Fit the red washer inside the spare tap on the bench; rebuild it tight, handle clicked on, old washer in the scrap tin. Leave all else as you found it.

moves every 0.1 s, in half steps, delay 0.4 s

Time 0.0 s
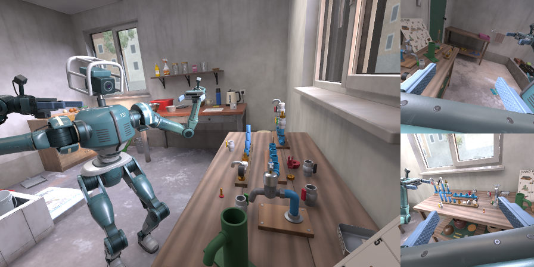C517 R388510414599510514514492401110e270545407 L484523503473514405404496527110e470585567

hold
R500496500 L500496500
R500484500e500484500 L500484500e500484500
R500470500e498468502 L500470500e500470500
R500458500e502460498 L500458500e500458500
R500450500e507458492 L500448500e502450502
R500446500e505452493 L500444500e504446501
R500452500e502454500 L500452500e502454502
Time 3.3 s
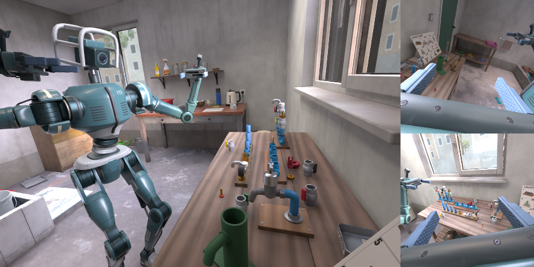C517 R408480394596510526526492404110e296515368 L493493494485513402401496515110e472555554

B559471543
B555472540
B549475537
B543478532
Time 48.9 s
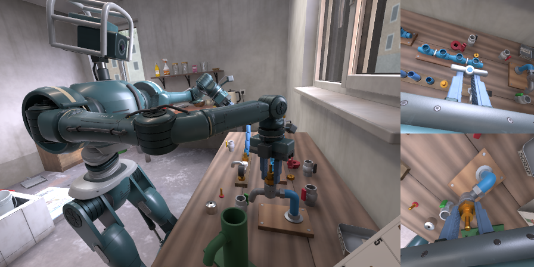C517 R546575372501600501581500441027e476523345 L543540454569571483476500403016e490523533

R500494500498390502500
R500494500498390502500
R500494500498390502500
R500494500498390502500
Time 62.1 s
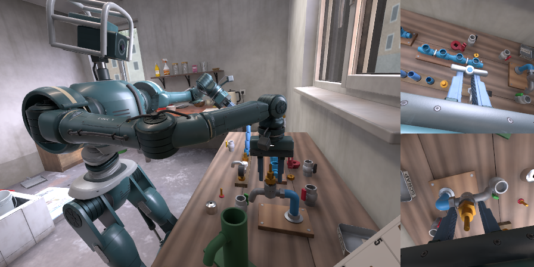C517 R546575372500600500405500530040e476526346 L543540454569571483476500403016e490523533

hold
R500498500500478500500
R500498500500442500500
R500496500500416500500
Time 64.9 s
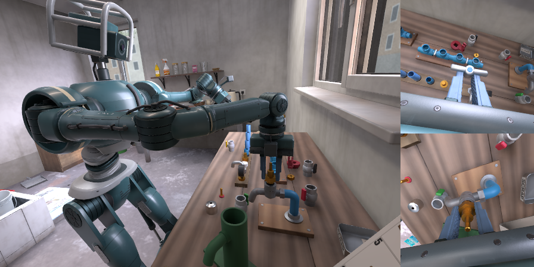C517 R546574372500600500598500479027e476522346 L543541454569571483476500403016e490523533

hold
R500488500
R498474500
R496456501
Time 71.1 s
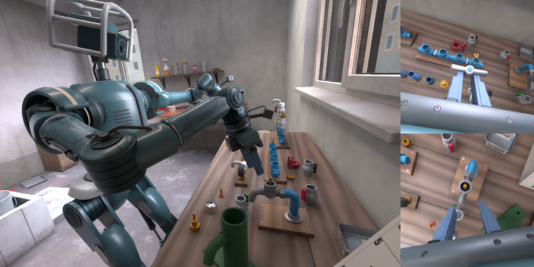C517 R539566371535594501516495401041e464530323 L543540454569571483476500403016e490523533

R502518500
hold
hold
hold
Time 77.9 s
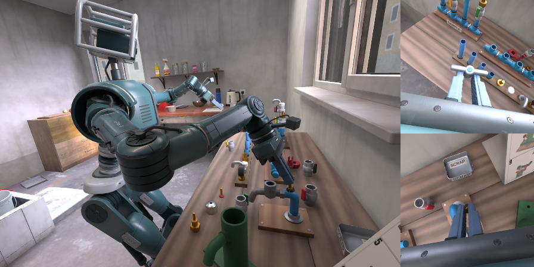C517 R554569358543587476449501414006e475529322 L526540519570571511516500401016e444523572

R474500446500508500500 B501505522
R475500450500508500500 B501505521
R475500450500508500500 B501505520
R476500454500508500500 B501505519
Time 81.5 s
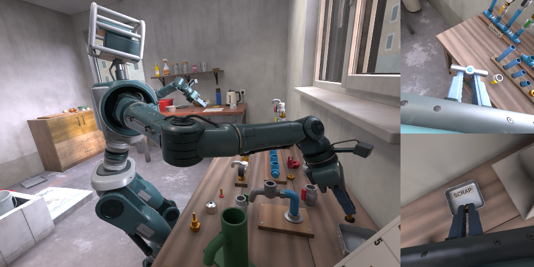C517 R587585342540588473444500417006e492530340 L504540552565571527539500408016e413523584

R500534500
R500524500
R500518500
R500514500
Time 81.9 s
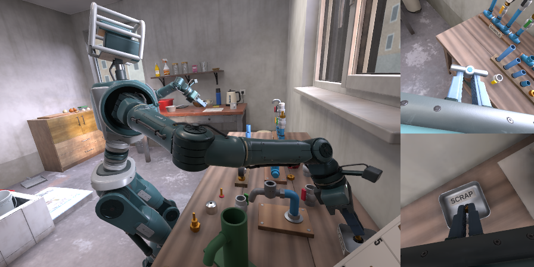C517 R589597340540587472443500418006e494535343 L504540552565571527539500408016e413523584

hold
hold
hold
R500502500500500502528
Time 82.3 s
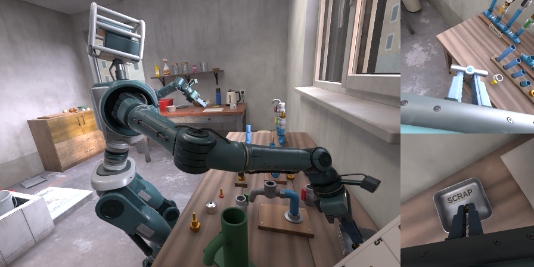C517 R589602341540587472443500418006e495536344 L504540552565571527539500408016e413523584

R500498500
R500488502
R497474503
R486458503
R475442508
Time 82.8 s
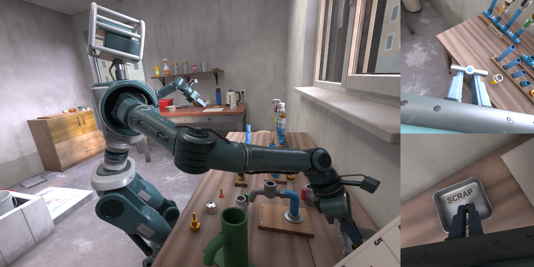C517 R589602341540587472443500418015e495536344 L504540552565571527539500408016e413523584

R464428514500490500500
R457416518502480502500
R453412519503472505500
R453412519504466507500
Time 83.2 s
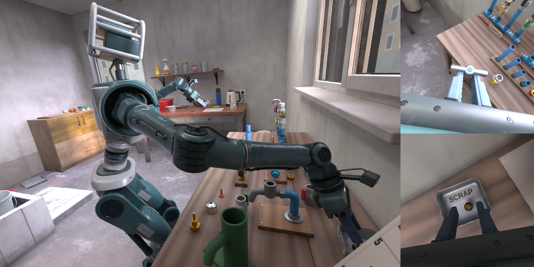C517 R587595341540587472443500418034e492533341 L504540552565571527539500408016e413523584

R452414523504464507500
R451418527503464505500
R443430539503462505500
R438444553502462508500
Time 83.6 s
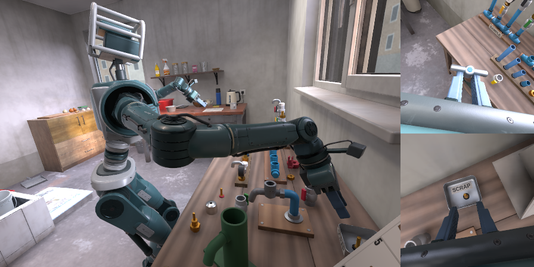C517 R578577345542588479456500410034e482524332 L504540552565571527539500408016e413523584

R435468568502462508500
R435492578502462508500
R436512582502464508500
R440522583501464506500
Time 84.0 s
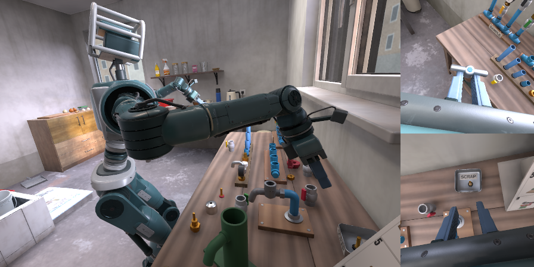C517 R566561352543590492482500402034e473517327 L504540552565571527539500408016e413523584

R443526584499462506500
R443526584499464506500
R443526578499468506500
R450522568499474506500
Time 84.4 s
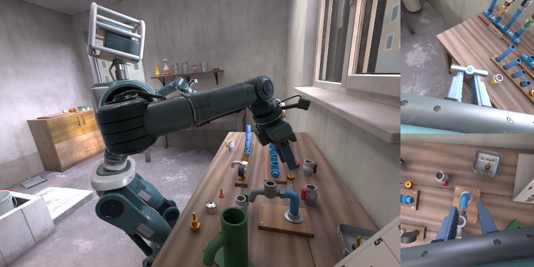C517 R552560368539592503509500400034e468515325 L504540552565571527539500408016e413523584

R464516551501484504500
R478510531
R489506515
R497502505500500500500
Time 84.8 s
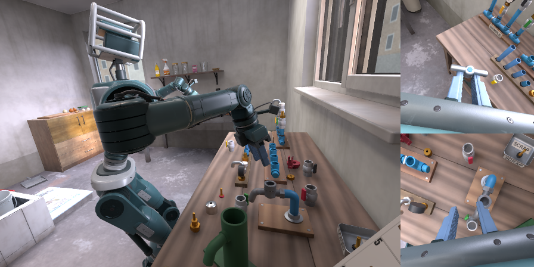C517 R539566387533594512535500406034e469515326 L504540552565571527539500408016e413523584

hold
hold
hold
R503500503 B500500499
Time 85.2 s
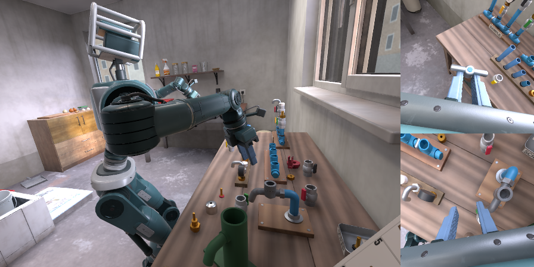C517 R536567391532594513538500407034e470516326 L504540552565571527538500408016e413523584

R503500505500498500500 B500499497
R502500510 B500499496
R503500512500498500500 B500499495
R505500515500498500500 B500498493
R506500517500496500500 B500498491
R506500519 B500498490
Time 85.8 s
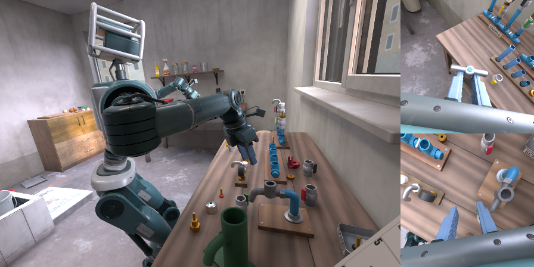C517 R536567391532594513538500408034e471517326 L504540552565571527538500408016e414523583

R507500523500496500500 B500497490
R508500527500496500500 B499497488
R508500527500494500500 B499497487
R509500531500494500500e530510514 B500496485
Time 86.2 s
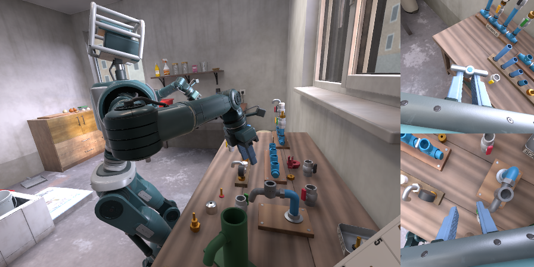C517 R536567391532594513538500408034e471519325 L507540549566571526536500407016e418523583

R510500535500494500500e532504515 B500496485
R512500536500494500500e533510517 B500496483
R510500537500494500500 B499496482
R511500539500494500500 B500495481
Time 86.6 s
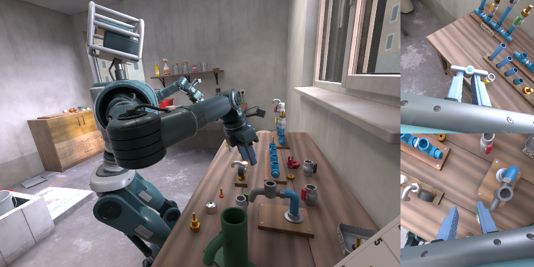C517 R536567391532594513538500408034e473522324 L510540544567571523533500405016e423523581

R513500542500492500500 B500495481
R514500544500492500500 B500495480
R512500546500492500500 B499495479
R512500546500492500500 B499494478
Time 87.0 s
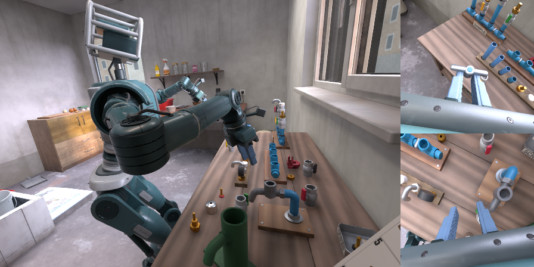C517 R536567390531594513537500407034e474525323 L516540537568571520528500404016e431523578

R515500548502490500500 B499494477
R515500548500490500500 B500494476
R513500550500492500500 B500495476
R516500552500492500500 B499494476
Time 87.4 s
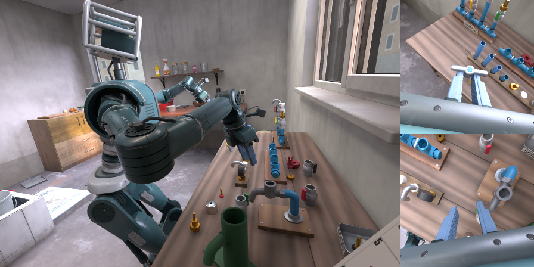C517 R536567390531594513537500407034e475528323 L522540529569571516522500402016e439523575

R516502552500490500500 B499494476
R516500552500490498500 B499494475
R516500554500490498500 B500494475
R516500556500490500500e538500533 B500494475
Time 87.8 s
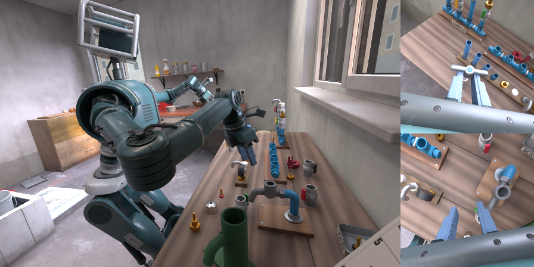C517 R536567389531594513537500407034e476531322 L528540518570571511515500401016e449523570

R516500554500490500500 B500494475
R516500554502492500500 B499493475
R516500554502490500500 B499493475
R516500552500490500500 B499494475
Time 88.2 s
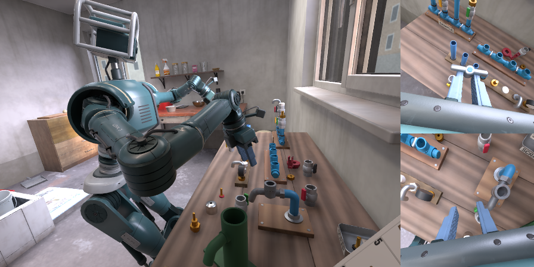C517 R536567389532594512537500407034e476532322 L534540505571571505507500400016e458523564

R516500552500490500500 B500494475
R516500552500492500500 B500494475
R515500550500492500500 B499494476
R515500548500490500500 B499494477
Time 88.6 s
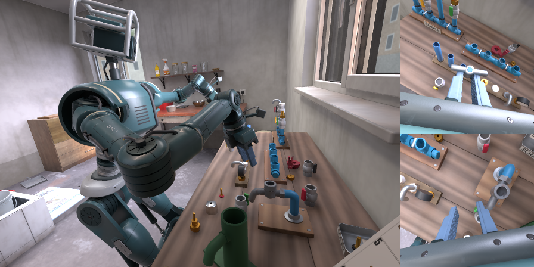C517 R535567388532594513537500407034e475533322 L538540493571571500499500400016e467523558

R515498548500490498500 B499494477
R515500548500492500500 B500495477
R514500546500492500500 B500495478
R514500544500492500500 B500495479
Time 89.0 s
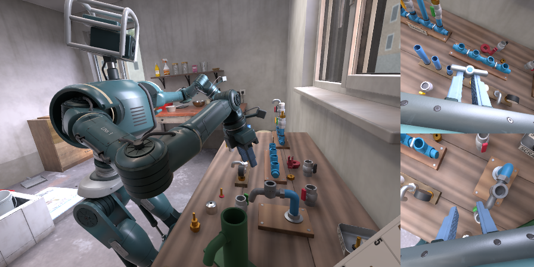C517 R535567388532594512536500407034e473533323 L541540483571571495493500400016e476523551

R513500542500492500500 B499495480
R513500540500494500500 B499495481
R511500539500494500500 B500495482
R510500537500494500500 B500496483
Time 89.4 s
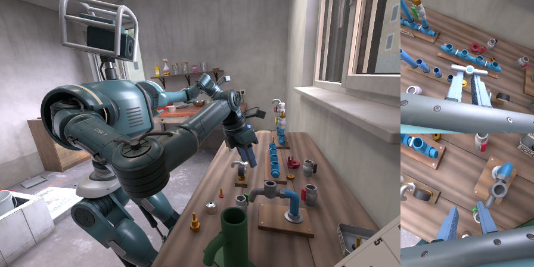C517 R535567387532594512536500407034e472533324 L544541472570571490486500401016e483523544

R511500532502494498500 B500496484
R511498530502494498500 B499496485
R510500528500494500500 B499497486
R508500527 B500497487
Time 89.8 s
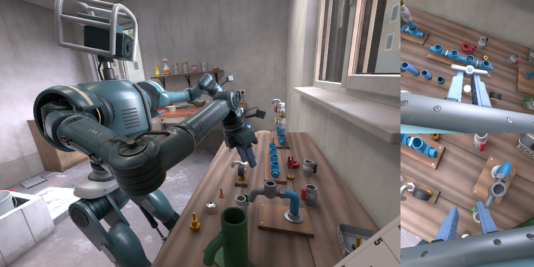C517 R535567387532594512535500406034e470533325 L545540462570571486481500402016e488523538

R508500525500496500500 B500497489
R507500521500496500500 B500497490
R506500517500496500500 B500498491
R506500517 B500498492
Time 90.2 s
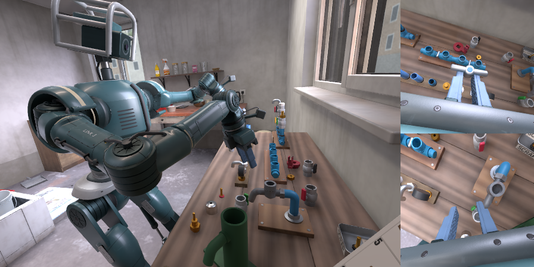C517 R534567386532594512535500406034e468533325 L546540455569571483476500403016e492523534

R505500513500498500500 B500499494
R502500510 B500499495
R501500506500498500500 B500499497
R503500503 B500499498
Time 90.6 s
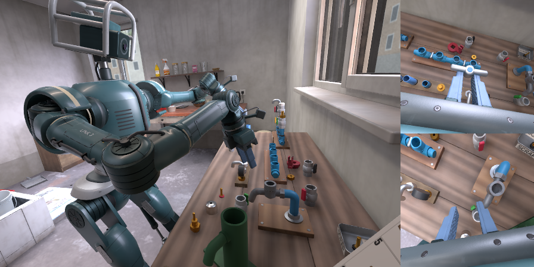C517 R535567386532594512535500406034e467533326 L547540450568571481473500404016e495523530

hold
hold
R492504508
R481508516
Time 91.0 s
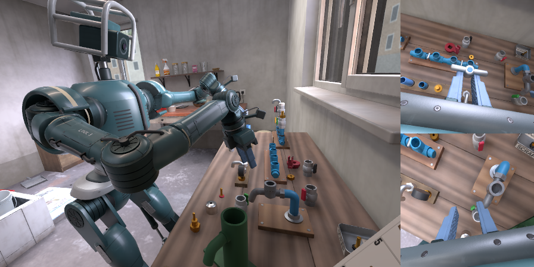C517 R534567386532594512535500406034e467533326 L547540448568571480472500404016e496523529

R464516531500498500500
R450522544
R440532554500498500500
R439540557500496500500
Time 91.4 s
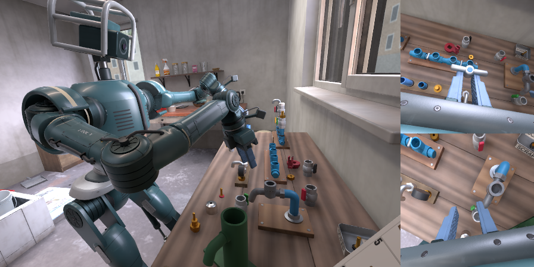C517 R533568387532594512535500406034e467533326 L547540448568571480472500404016e496523529

R442550554
R449560546500498500500
R463568535500498500500
R474568522500496500500
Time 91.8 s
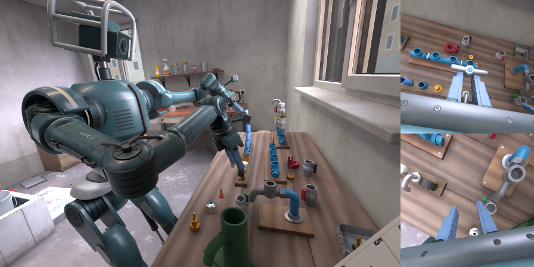C517 R523573397532594512536500407034e466538327 L547540448568571480472500404016e496523529

R488554509
R495534503
R500516500
R500506500
